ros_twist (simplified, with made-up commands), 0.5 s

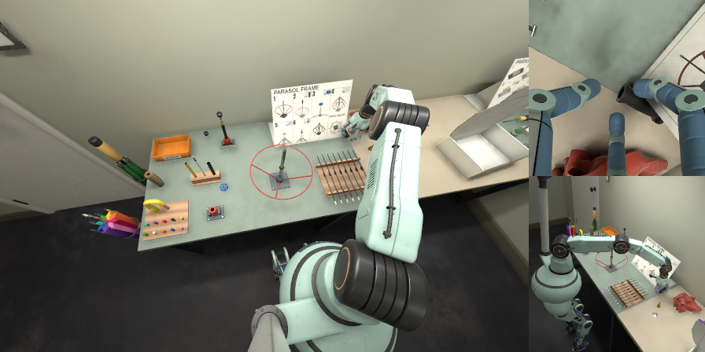R 572 -365 37, 5 1 -100, 100 7 5, 38, tips 0 -27 147, 23 14 147, -23 13 146. Base. Camera 35 199 774, 45 -8 -89, -18 -98 0

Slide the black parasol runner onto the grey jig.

twist: {linear: {x: 0.002, y: -0.001, z: -0.025}, angular: {x: -0.02, y: 0.00, z: 0.00}}
gripper: {position: 0.038}
thumb: {thumb_x: 0.000, thumb_y: 0.000, thumb_z: 0.000}
index: {index_x: 0.000, index_y: 0.000, index_z: 0.000}
middle: {middle_x: 0.000, middle_y: 0.000, middle_z: 0.000}
cmd_vel: {linear: {x: 0.000, y: 0.000}, angular: {z: 0.000}}
